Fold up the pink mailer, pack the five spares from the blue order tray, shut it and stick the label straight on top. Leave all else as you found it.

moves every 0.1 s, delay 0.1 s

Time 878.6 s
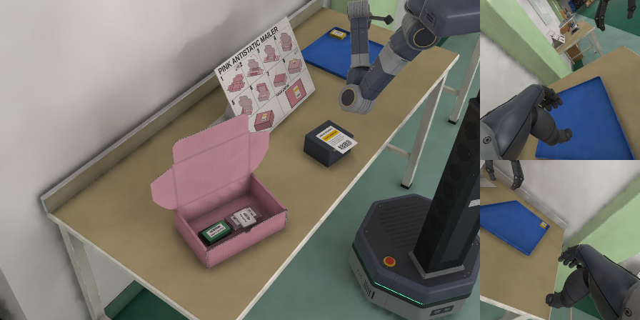C544 R708770728484598514426479564072t515503624i521591626m504590625r488590622l472591609e773772656 L616770705507598519465521408052t515487625i521420626m504420625r487419621l473417609e596773612

B533483494
B527486495
B521489496
B515493497
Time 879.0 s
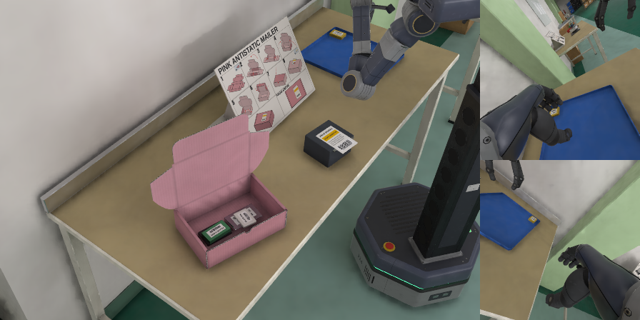C544 R713770740484598514427479565072t515503624i521591626m504590625r488590622l472591609e777772668 L620770718507598519464521409052t515487625i521420626m504420625r487419621l473417609e599773627

B508496498
hold
hold
hold
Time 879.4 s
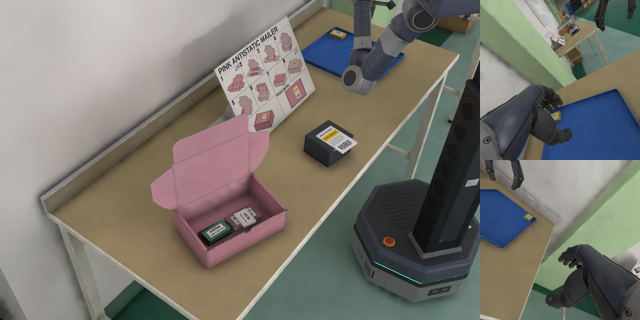C544 R714770743484598514427479566072t515503624i521591626m504590625r488590622l472591609e778772670 L622769721507598519464521409052t515487625i521420626m504420625r487419621l473417609e600773629

hold
hold
L495506518497485503500t500507500i500493500m500493500r500493500l500493500
L490511535494470505500t500514500i500486500m500486500r500486500l500490499
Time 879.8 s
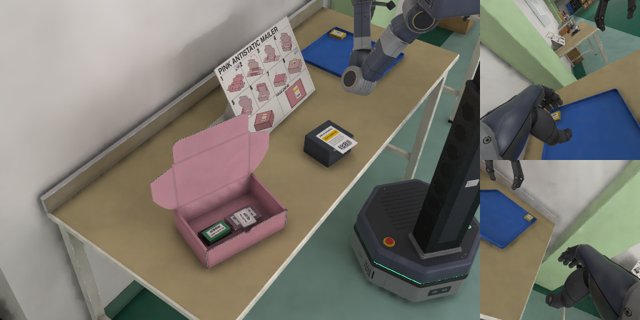C544 R714770743485598514427479566072t515503624i521591626m504590625r488590622l472591609e778772670 L620771724504598518471518406055t515488625i521418626m504418626r487417622l472414609e599773632

L489512543493465506500
L488511545494464506500l500495498
L487511545495463507500
L487511544494464507500e504476560
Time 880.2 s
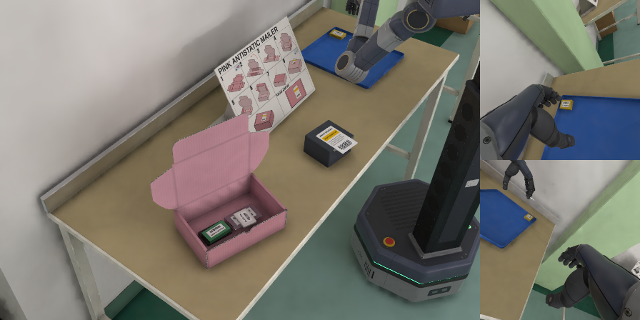C544 R714770743485598514427479566072t515503624i521591626m504590625r488590622l472591609e778772670 L615776741492599507516508402080t515500625i521406626m504406625r487405622l473407608e596767653

L487511544494464507500e510472561
L487511544495464507500e519470560
L490516538496469506500
L491521533496473505500
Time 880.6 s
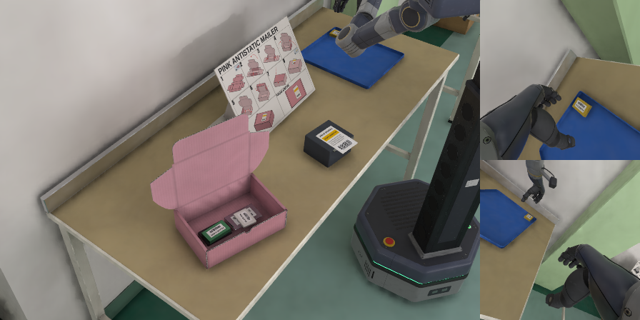C544 R714770743485598514427479566072t515503624i521591626m504590625r488590622l472591609e778772670 L608782761483598488567503425080t515501625i521406626m504406625r487405622l473407608e602755678

R500499498 L492527525497478504500
L495536514499487503500
L497537505500495502500
L498522500
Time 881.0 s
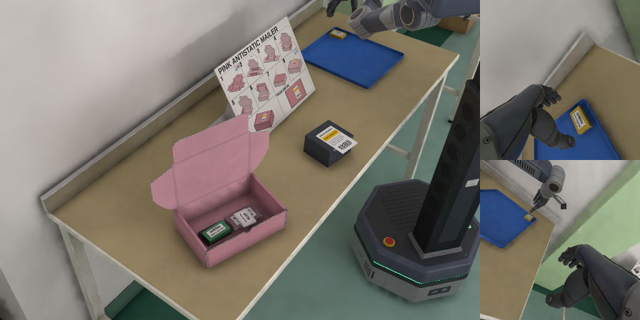C544 R714770743484598514428479566072t515503624i521591626m504590625r488590622l472591609e778772670 L606797768482596480581503441080t515501625i521406626m504406625r487405622l473407608e612751687

hold
hold
hold
hold
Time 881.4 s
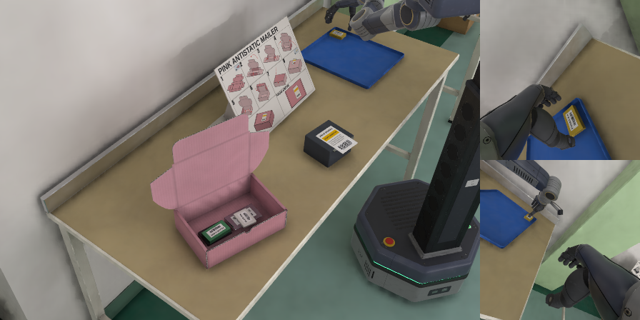C544 R714770743484598514427479566072t515503624i521591626m504590625r488590622l472591609e778772670 L605798768482596481581504441080t515501625i521406626m504406625r487405622l473407608e612752686

hold
hold
L499499499
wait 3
L499500498500514497500t500494500i500505500m500506500r500507500l500505501
L498500497500529494500t500489500i500510500m500512500r500512500e473514474
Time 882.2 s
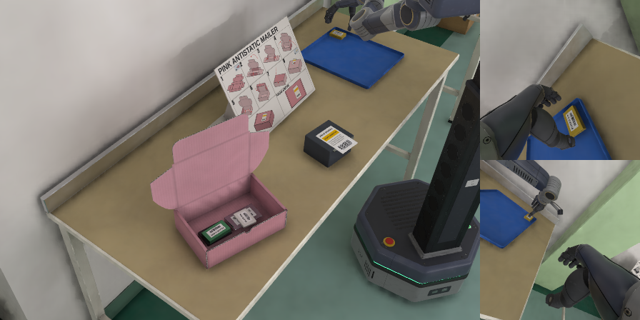C544 R714770743484598514428479566072t515503624i521591626m504590625r488590622l472591609e778772670 L605798768482597482576502435078t515500625i521407626m504407625r487407622l473409608e610753684

L497499495501534493500t500489500i500510500l500505501
L497499496501534493500t500497500i500503500m500505500l499501499
L498499497501535493500t500497500i500503500m500502500l499499499
L498499497501535493500t500497500i500501500m500502500l499498498e480504477
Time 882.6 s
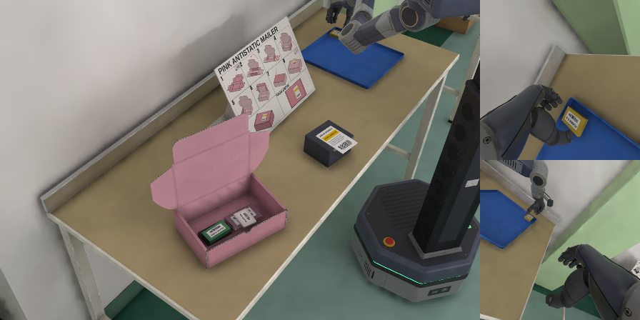C544 R714769743484598514427479566072t515503624i521591626m504590625r488590622l472591609e778772670 L604798767486599493527497404058t515490625i521416626m504418626r487417622l474417611e600759671

L497500497501535493500t500499500i500502500m500501500l499495498
L497500498501534493500t500496500i500502500m500501500l499499498
L497499498501534493500t500500499i500501500m500499500
L497499497501535493500t500501500l500501500
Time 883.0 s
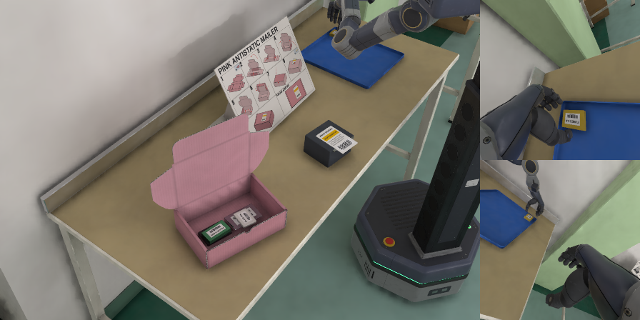C544 R714769743485598514427479566072t515503624i521591626m504590625r488590622l472591609e778772670 L604799767493600499481498402054t515487624i521418626m504418626r487417622l472415609e593758666

L496499497501535493500t500502500
L497499498501532494500
L499499499501520496500
hold
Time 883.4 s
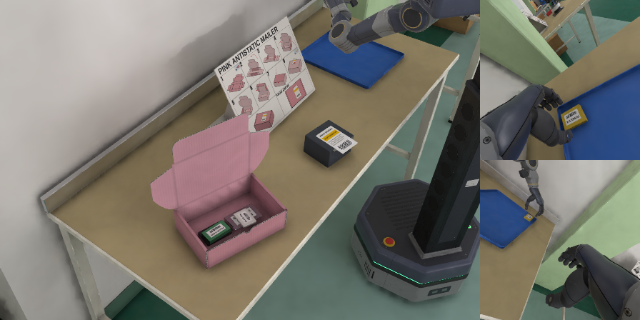C544 R714770743485598514427479566072t515503624i521591626m504590625r488590622l472591609e778772670 L603798767501600502442503419057t515489624i521418626m504418626r487417622l473415609e592753669

L501499499
L501499499500500500500
hold
L500501499
L501508498
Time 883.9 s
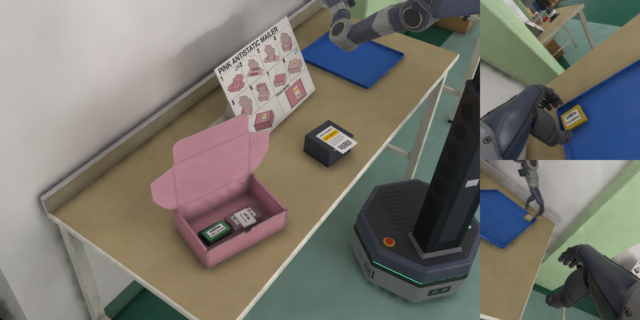C544 R714769743485598514427479566072t515503624i521591626m504590625r488590622l472591609e778772670 L603798767502600502441503419057t515489624i521418626m504418626r487417622l473415609e592753670

L502516498
L502518498
L501516498
L500513499
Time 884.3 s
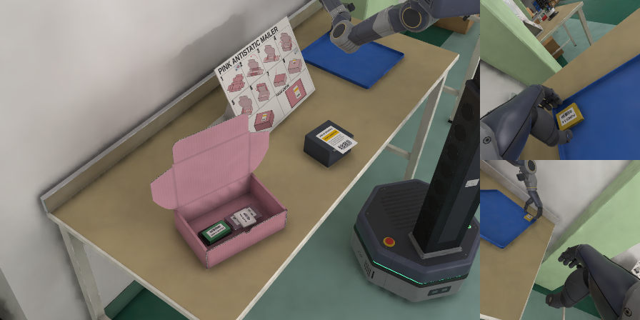C544 R714769743485598514427479566072t515503624i521591626m504590625r488590622l472591609e778772670 L603805766502600502441503419057t515489624i521418626m504418626r487417622l473415609e594756669

L500511499
hold
hold
hold
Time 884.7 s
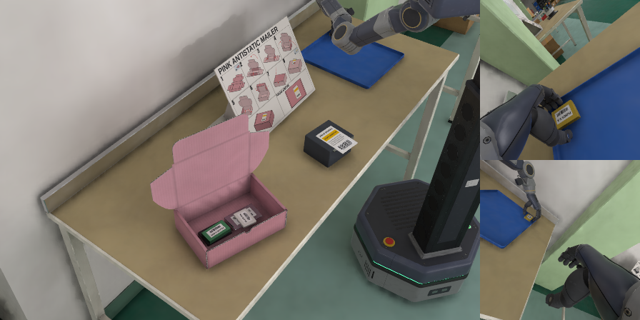C544 R714769743484598514427479566072t515503624i521591626m504590625r488590622l472591609e778772670 L603808766502600503441503419055t515489624i521418626m504420625r488417621l473415609e595756669

Lt501496500i500503500m500503500r500504500l500504500
Lt500495500i500504500m500505500r500505500l500505500
Li500505500r500505500l500505500
Li500505500m500505500r500505500l500505500
Li500506500m500505500r500505500l500505500
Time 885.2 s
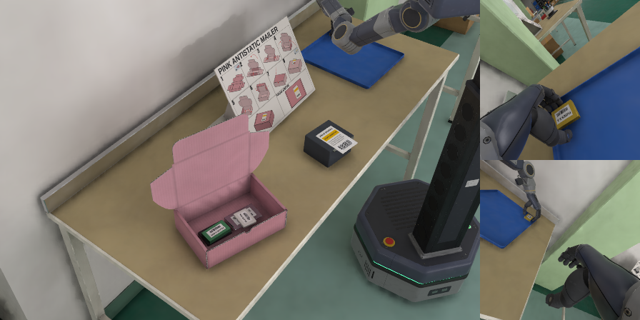C544 R714769743484598514427479566072t515503624i521591626m504590625r488590622l472591609e778772670 L603808766501600502441503419050t514489624i521422626m504424625r488422621l473421609e595756670

Lt500495500i500506500m500505500r500505500l500505500
L501503499t500499500i500507500m500505500r500505500l500505500
Li500507500m500505500r500505500l500505500
Li500507499m500505500r500505500l500505500
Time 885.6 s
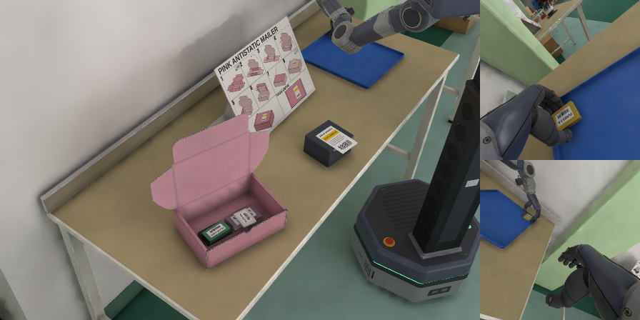C544 R714769743485598514427479566072t515503624i521591626m504590625r488590622l472591609e778772670 L603808766501600502441502419044t514489624i521430626m504431625r488428622l472427609e595756670

Li500507499m500505500r500505500l500505500
L500503498i500502500m500505500r500505500l500505500
Lm500505500r500505500l500505500
Lt501494500i500502500m500500499r500507500l500506500
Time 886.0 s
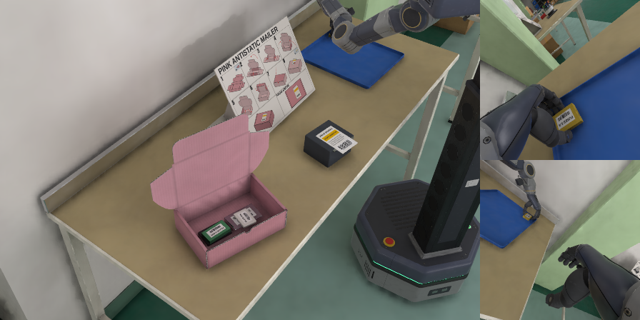C544 R714769743484598514427479566072t515503624i521591626m504590625r488590622l472591609e778772670 L604808767501600502441502419040t514490624i521435626m504436626r488435622l472434609e595756670

Lt501487499i500506498m500501499
Lt502480498i500509497m500503498r500502499
Lt501478497i500509497m500504498r500503499
Lt501478497i500510497m500505498l500501500
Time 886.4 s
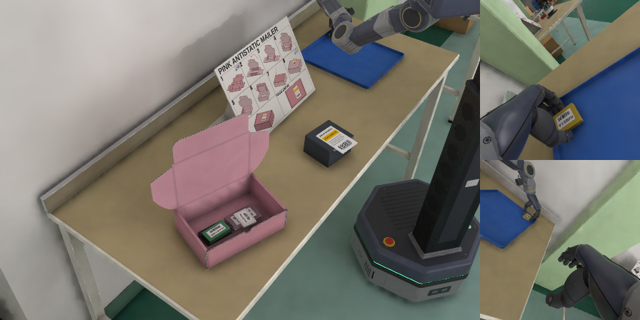C544 R714769743485598514427479566072t515503624i521591626m504590625r488590622l472591609e778772670 L603808766501600502441502419038t515489624i521436625m504436625r488438622l472439609e595756670

Lm500505499r500503499
Ll500501500
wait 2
L501480498e492494499
L502457495e486490495
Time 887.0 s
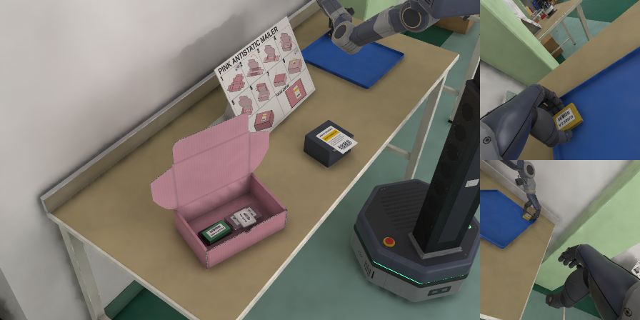C544 R714770743485598514427479566072t515503624i521591626m504590625r488590622l472591609e778772670 L604805766501600502441502419037t515488624i521436625m504436625r487438622l472440609e593755669

L505448483502497498500
L511454467503495498500
L516463454504493497500
L519470447505492497500
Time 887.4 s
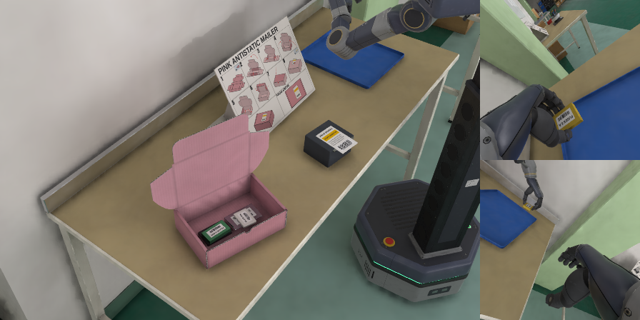C544 R714769743484598514427479566072t515503624i521591626m504590625r488590622l472591609e778772670 L609784752504600508448509415037t515488624i521436625m504436625r487438622l472440609e589759657

L521474443505492497500e510528452
L522474441505491496500e517527454
L522473441505491496500e526526457
L520474444505492496500e532523464
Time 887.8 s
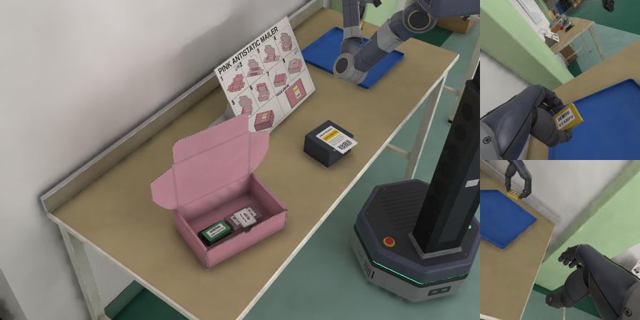C544 R714769743485598514427479566072t515503624i521591626m504590625r488590622l472591609e778772670 L618774730506598517459518410037t515488624i521436625m504436625r487438622l472440609e597772636

L513483463502495498500
L506494485500498499500
hold
Lt500479497i499511497
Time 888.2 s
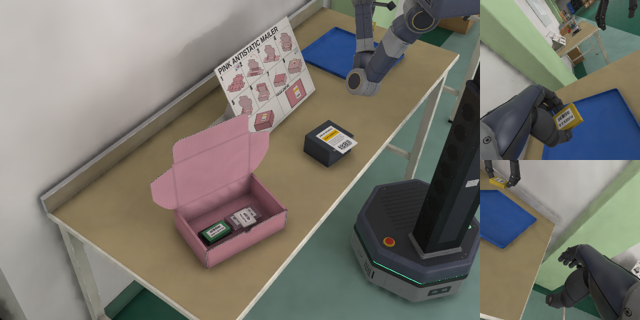C544 R714770743484598514427479566072t515503624i521591626m504590625r488590622l472591609e778772670 L621770721507598520464521409037t515488624i521436625m504436625r487438622l472440609e604776631

hold
hold
hold
hold
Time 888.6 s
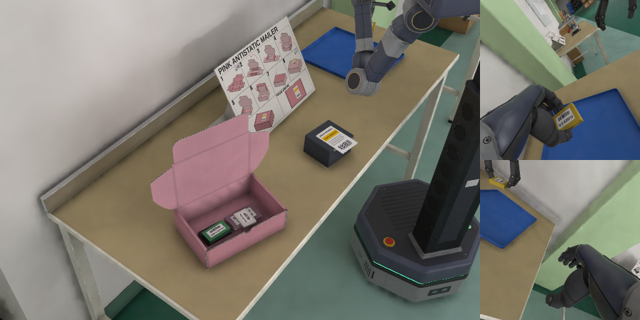C544 R714769743485598514427479566072t515503624i521591626m504590625r488590622l472591609e778772670 L621770721508598519464521409037t515488624i520436625m504436625r487438622l472440609e604776631

L500500498
hold
Lt499479497
hold
B499500500
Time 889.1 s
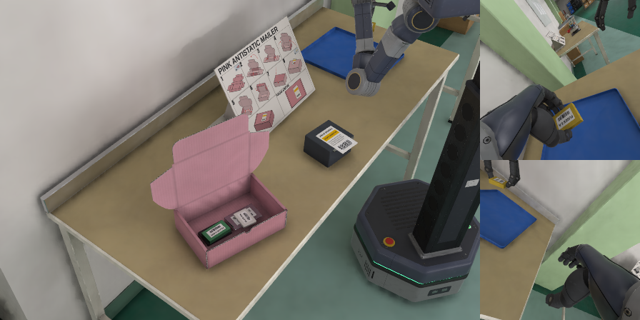C544 R714769743485598514427479566072t515503624i521591626m504590625r488590622l472591609e778772670 L621770721508598519464521409037t514488624i520436625m504436625r487438622l472440609e604776630

B495502501
B488504502
B481506503
L500498496 B475509504
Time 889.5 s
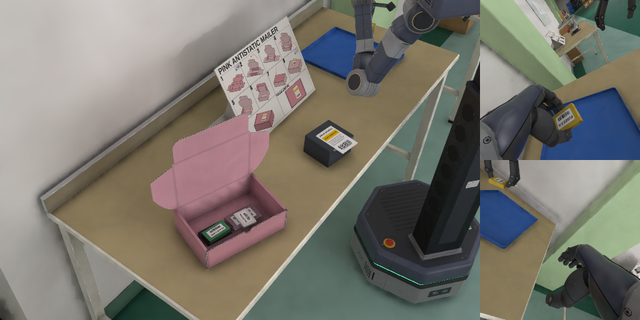C544 R713770740484598514427479565072t515503624i521591626m504590625r488590622l472591609e777772666 L621770718507598519464520409037t514488624i520436625m504436625r487437622l472440609e604776625

B469511505
B464513505
B458514506
B453516507
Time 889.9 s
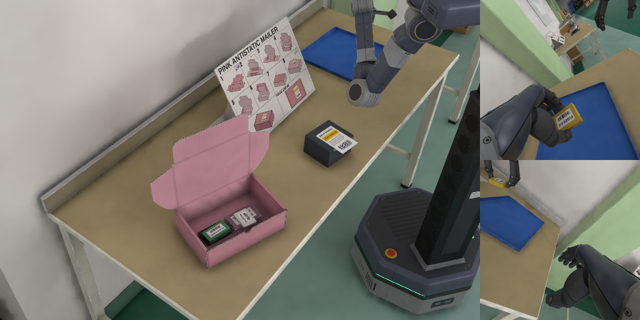C544 R709770722484598514426479564072t515503624i521591626m504590625r488590622l472591609e775772651 L617770698507598519466521408037t514488624i520436625m504436625r487437622l472440609e602776607

B449517508
B445519509
B441520510
B437521510
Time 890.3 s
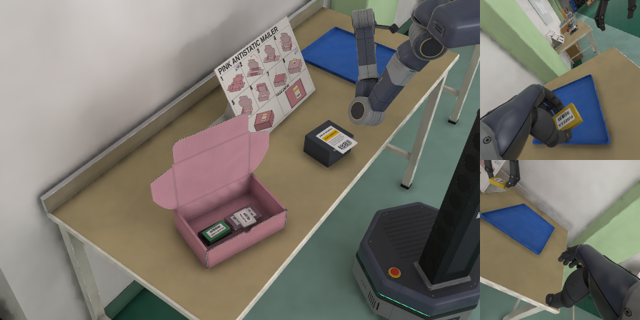C544 R705770701484598513425479562072t515503624i521591626m504590625r488590622l472591609e771772628 L613770675507598520468521407037t514488624i520436625m504436625r487437622l472440609e600776580

B435522510
B433523510
B432523510
B432523510
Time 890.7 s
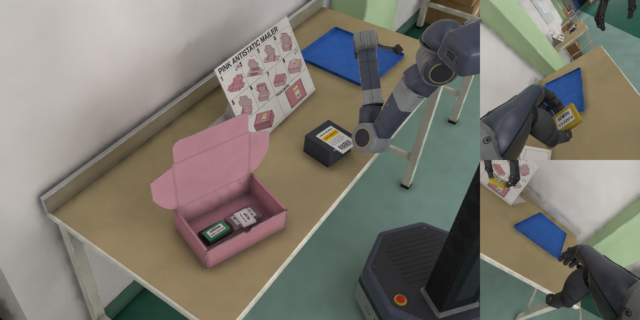C544 R699769667483598513423479560072t515503624i521591626m504590625r488590622l472591609e768772600 L609770637506598520471521406037t514488624i520436625m504436625r487437622l472440609e598776546

B432523511
B433523511
B434522510
B436522510
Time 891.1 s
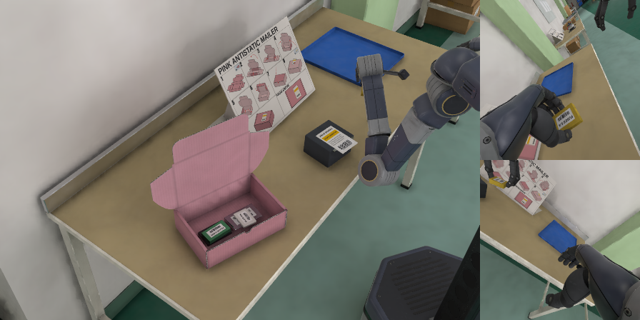C544 R695769636483598512421479557072t515503624i521591626m504590625r488590622l472591609e766772571 L605770604505598520474521406037t514488624i520436625m504436625r487437622l472440609e598776512

B438521510
B442520509
B445519508
B449517508
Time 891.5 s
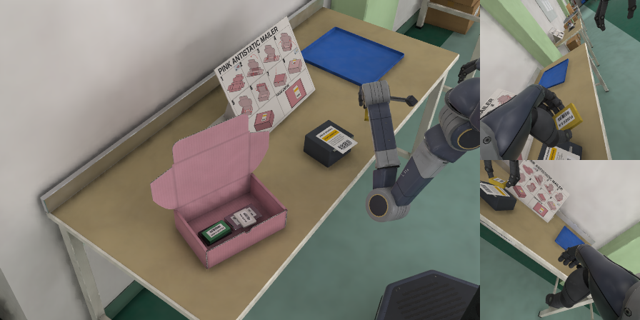C544 R692769611483598512419479555072t515503624i521591626m504590625r488590622l472591609e765772546 L603770577505598520477521405037t514488624i520436625m504436625r487437622l472440609e598776482

B454515507
B460514506
B465512505
B471510505
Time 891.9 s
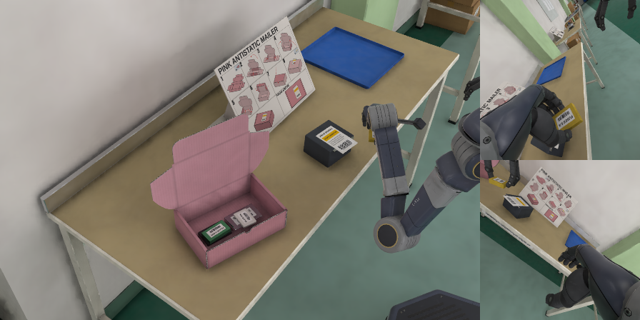C544 R691769589483598512418479553072t515503624i521591626m504590625r488590622l472591609e765772528 L602770553504598520479521405037t514488624i520436625m504436625r487437622l472440609e599776461

B477508504
Lt499479497r501504498 B483506503
B489504502
hold
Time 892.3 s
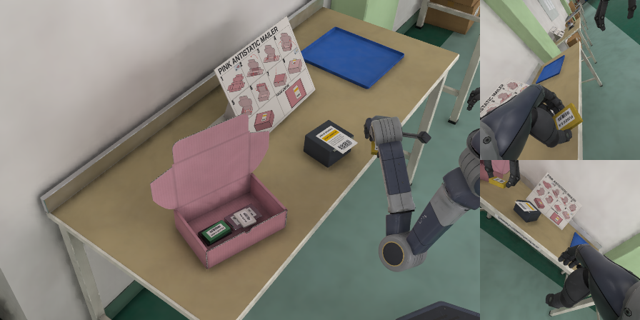C544 R690769581482598511418479553072t515503624i521591626m504590625r488590622l472591609e765772521 L602770544504598521480521404037t514488624i520436625m504436625r488437621l472440609e600776452

Lr501503499 B499504500
B500510501
B500518503
B499526505
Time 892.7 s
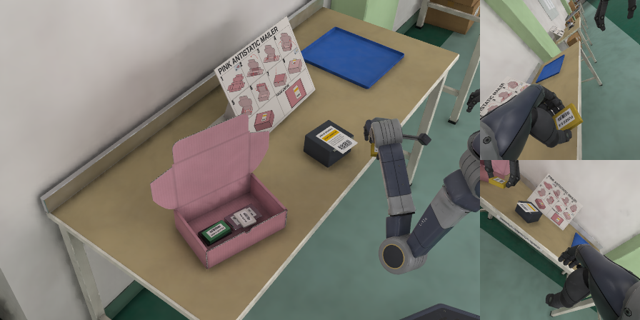C544 R688770581482598511417479552072t515503624i521591626m504590625r488590622l472591609e761772519 L600770543504598520480520404037t513488624i520436625m504436625r488437621l472440609e596776450

B498534506
B498540507
B498546509
B497551510
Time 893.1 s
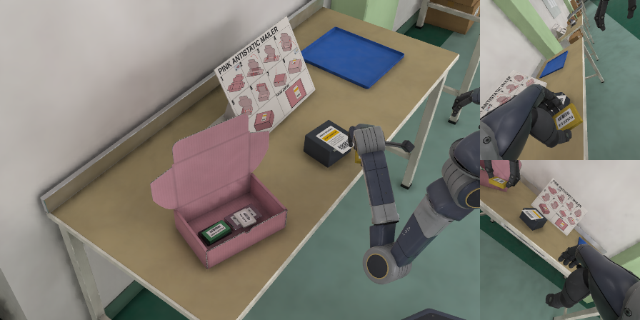C544 R668769572482598511416479550072t515503624i521591626m504590625r488590622l472591609e744772513 L581770532504598520482521404037t513488624i520436625m504436625r488437621l472440609e581776440

B497556510
B497561511
Lt501479497r500503499 B496565512
B496567512
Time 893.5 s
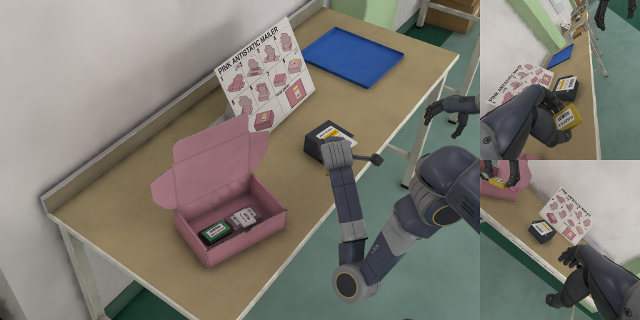C544 R644770561482598510415479548072t515503624i521591626m504590625r488590622l472591609e719772503 L559770519503598520485521403037t513488624i520436625m504436625r488437621l472440609e558776425

B496569512
B496570513
B496571513
B497570513
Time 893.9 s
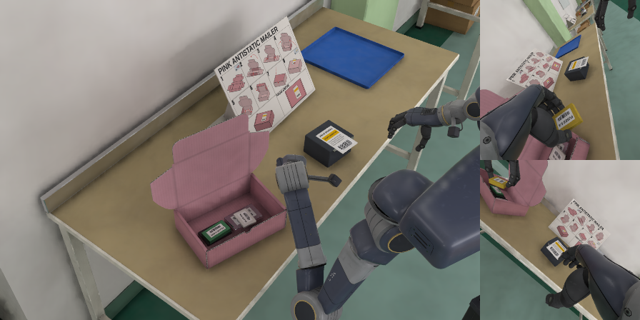C544 R613770546481598509413479545072t515503624i521591626m504590625r488590622l472591609e689772491 L529770500502598521489521403037t514488624i520436625m504436625r488437621l472440609e532776406

B497569512
B496567512
B496564511
B497559511
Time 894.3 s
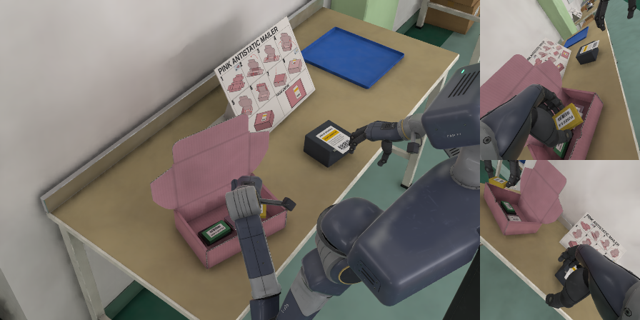C544 R582770530481598509411479541072t515503624i521591626m504590625r488590622l472591609e662772478 L500770481502598521493521402037t514488624i520436625m504436625r488437621l472440609e508776388

B497555510
B497550509
B498545508
B498538507
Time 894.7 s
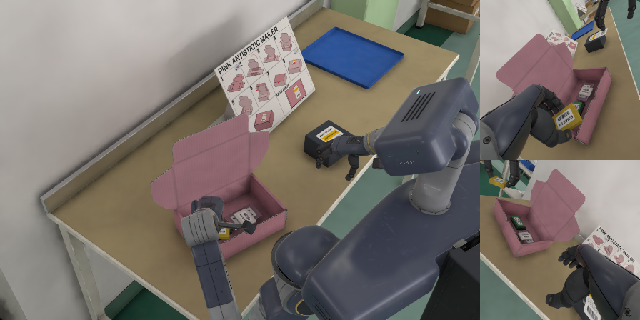C544 R557769514481598508410479538072t515503624i521591626m504590625r488590622l472591609e641772467 L477770463501598521496521402037t514488624i520436625m504436625r488437621l472440609e490776373

B499531506
B499524505
B499517503
B499509501
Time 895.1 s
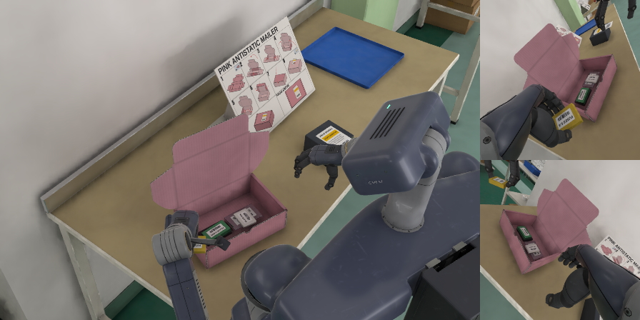C544 R546769508481598508409479537072t515503624i521591626m504590625r488590622l472591609e631772461 L466770456501598521497521402037t514488624i520436625m504436625r488437621l472440609e481776365

hold
hold
hold
hold
